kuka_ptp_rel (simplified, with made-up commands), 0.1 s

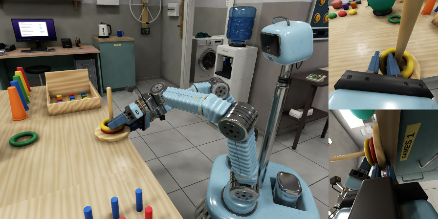R joints -50 41 -27 86 110 53 -32, 558 242 9, 23 97 0, 0 0 -100, 18. L joints 3 6 23 96 -83 64 -116, 583 328 59, 68 57 -46, 52 -82 -25, 24. Torso joints 240. Camera 160 959 459, 29 -86 -41, -95 -33 2

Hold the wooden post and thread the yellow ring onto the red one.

R: GRIP(9.3)
L: PTP_REL {A1 -0.06, A2 -0.06, A3 0.06, A4 0.00, A5 0.06, A6 0.12, A7 -0.04}
L: GRIP(29.8)
